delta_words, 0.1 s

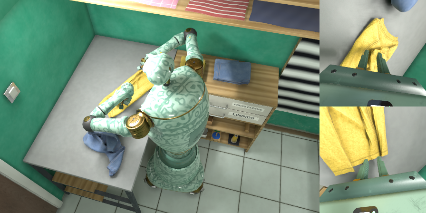R -135 1457 1230, -26 94 23, -69 -35 64, 25. L -311 1448 955, -42 90 14, -85 -44 29, 25. Base. Camera 1501, -2 84 54, 100 2 0

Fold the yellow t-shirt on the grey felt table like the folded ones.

R right 4 up 7 near 3 tipnear 2 tipright 2 open 3 L right 5 up 8 near 2 tipnear 1 cw 3 tipright 4 open 3
